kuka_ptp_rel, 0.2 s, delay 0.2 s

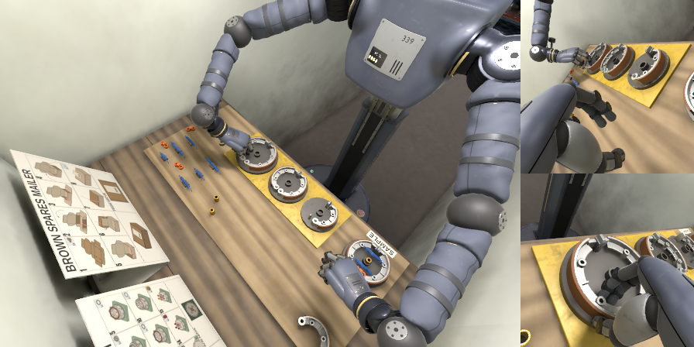R joints 60 44 -86 73 112 -82 -106, 444 -244 49, -10 -4 -99, -63 78 3, 17, tips 14 30 124, 23 63 125, 6 62 126, -10 43 56, -22 42 51. L joints 54 31 -34 45 92 -106 -113, 566 274 145, 1 -24 -97, 44 87 -21, 35, tips 15 -21 124, 24 -72 125, 6 -72 125, -10 -40 66, -21 -39 60. Torso joints 786. Base. Camera 806 240 800, -39 -40 -83, -75 66 3

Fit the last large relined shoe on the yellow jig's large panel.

R: GRIP(4.5)
R: SET_thumb({thumb_x -2.5, thumb_y -16.6, thumb_z 5.0})
R: SET_index({index_x 1.3, index_y 9.4, index_z 3.3})
R: SET_middle({middle_x 0.3, middle_y 7.2, middle_z 2.8})
L: PTP_REL {A1 -2.86, A2 1.06, A3 1.84, A4 5.30, A5 0.11, A6 4.63, A7 6.57}
